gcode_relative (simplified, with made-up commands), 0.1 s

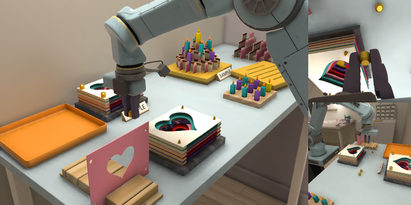R 610 -33 909, -4 0 -100, 100 -2 -4, 14. Base. Camera 114 467 1264, 59 -69 -42, -76 -65 -2

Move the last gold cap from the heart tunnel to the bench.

G91 G1 X9.9 Y0.3 Z-20.0 A0.1 B-1.0 C0.1 S0.0
